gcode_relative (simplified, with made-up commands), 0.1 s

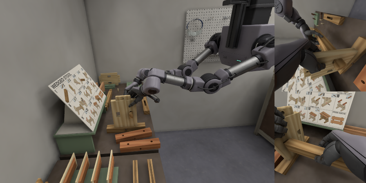R 753 -88 940, 6 50 -87, 99 -10 1, 26, tips 15 24 124, 22 65 126, 5 66 126, -12 66 122, -32 66 109. L 765 61 992, 70 -8 -71, 14 99 3, 18, tips 15 -29 124, 22 -62 125, 5 -62 125, -12 -61 122, -31 -59 109. Base. Camera 819 839 1416, -12 -91 -40, -99 15 -5

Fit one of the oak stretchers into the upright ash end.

T1 G91 G1 X0.0 Y2.5 Z0.0 A0.0 B0.0 C0.0 S11.2
T2 G91 G1 X0.0 Y0.0 Z0.0 A0.0 B0.0 C0.0 S3.4
